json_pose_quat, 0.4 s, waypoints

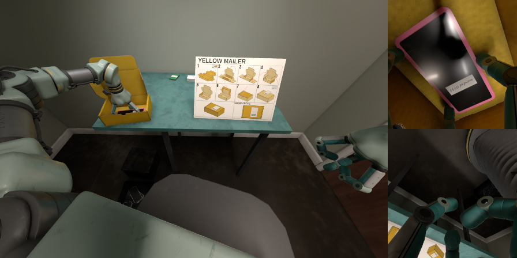R 351 -279 175, 2 14 -99, -50 86 11, 9, tips 0 0 147, 16 10 109, -16 10 108. L 510 525 20, 5 3 -100, 89 45 6, 109, tips 0 44 152, 59 -41 146, -59 -41 146. Base. Head 17 49. Camera 100 24 503, 63 19 -75, 30 -96 0
{"right": {"position": [0.351, -0.279, 0.175], "rotation": [0.029, -0.260, 0.963, 0.064], "gripper": 0.009, "thumb": [0.000, 0.000, 0.147], "index": [0.016, 0.010, 0.109], "middle": [-0.016, 0.010, 0.108]}, "left": {"position": [0.510, 0.525, 0.020], "rotation": [0.015, 0.522, 0.852, 0.024], "gripper": 0.109, "thumb": [0.000, 0.044, 0.152], "index": [0.059, -0.041, 0.146], "middle": [-0.059, -0.041, 0.146]}, "base": [0.000, 0.000, 0.000], "head": [0.300, 0.851]}

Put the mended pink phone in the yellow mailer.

{"right": {"rotation": [0.029, -0.260, 0.963, 0.065], "gripper": 0.010, "index": [0.015, 0.010, 0.109], "middle": [-0.016, 0.009, 0.108]}, "left": {"position": [0.510, 0.526, 0.019], "gripper": 0.113, "thumb": [0.000, 0.047, 0.151], "index": [0.062, -0.043, 0.146], "middle": [-0.061, -0.042, 0.145]}}
